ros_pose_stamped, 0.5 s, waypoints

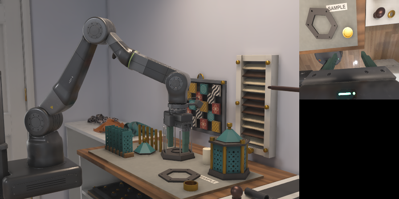R 390 -467 1002, -1 0 -100, 0 -100 0, 76. Base. Camera -364 -1486 1325, 53 84 -12, 85 -53 -1
pose: {position: {x: 0.3905, y: -0.4672, z: 1.0021}, orientation: {x: -1.000, y: 0.000, z: 0.003, w: 0.002}}
gripper: {position: 0.0760}
base: {forward: 0.0000, left: 0.0000, turn_left: 0.000}

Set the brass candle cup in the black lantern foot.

pose: {position: {x: 0.4476, y: -0.4722, z: 0.9636}, orientation: {x: -1.000, y: 0.000, z: 0.000, w: 0.001}}
base: {forward: -0.0001, left: 0.0000, turn_left: 0.000}
